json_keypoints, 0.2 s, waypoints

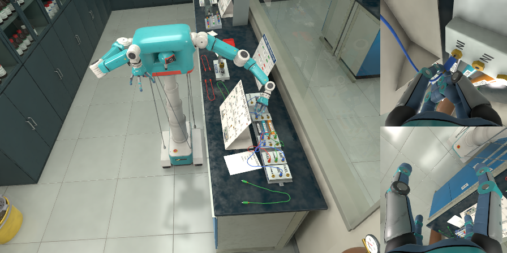R 401 -120 1290, 0 0 -100, 0 100 0, 126, tips 0 -73 123, 72 0 123, 0 72 123, -72 0 123. L 413 639 931, 61 -46 -65, -54 36 -76, 0, tips 0 -18 96, 7 0 125, 0 17 68, -7 0 124. Base. Camera 1650 225 2226, -67 -4 -74, 3 100 -8
{"right": {"points": [401.0, -120.5, 1409.7, 400.8, -193.5, 1289.7, 400.8, -47.4, 1289.7], "thumb": [0.0, -72.6, 123.2], "index": [72.4, 0.0, 123.3], "middle": [0.0, 72.4, 123.3], "ring": [-72.4, 0.0, 123.3]}, "left": {"points": [340.5, 694.6, 1008.7, 408.1, 642.6, 923.6, 418.8, 635.5, 938.9], "thumb": [0.0, -17.5, 95.9], "index": [7.5, 0.0, 124.9], "middle": [0.0, 16.6, 68.0], "ring": [-7.5, 0.0, 124.5]}, "base": [0.0, 0.0, 0.000]}

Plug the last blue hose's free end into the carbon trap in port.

{"right": {"points": [401.8, -120.1, 1409.5, 401.6, -193.1, 1289.5, 401.6, -47.0, 1289.5], "thumb": [0.0, -72.5, 123.2]}, "left": {"points": [338.1, 696.8, 1006.7, 404.4, 645.5, 920.3, 415.4, 638.2, 935.4], "thumb": [0.0, -23.3, 85.2], "index": [-9.3, 0.0, 114.9], "middle": [0.0, 17.5, 78.8], "ring": [8.4, 0.0, 114.8]}, "base": [-0.4, 0.0, 0.000]}
